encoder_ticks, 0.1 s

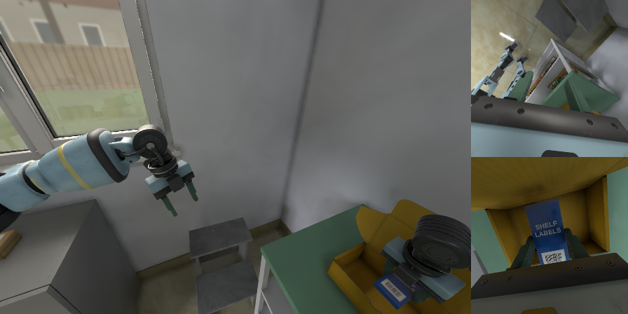R joints 72 74 -70 121 68 -90 109, 381 -402 130, 10 -18 -98, -89 -46 -1, 54. L joints 101 49 -78 105 -81 90 -74, 455 200 274, 3 -23 -97, 75 -64 17, 60. Torso joints 503. Base. Camera 124 10 617, 88 10 -47, 11 -99 0
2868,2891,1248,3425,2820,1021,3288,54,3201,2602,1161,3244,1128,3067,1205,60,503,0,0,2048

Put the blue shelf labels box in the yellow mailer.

2883,2804,1244,3358,2779,984,3275,44,3200,2603,1161,3245,1128,3067,1205,60,503,0,0,2048
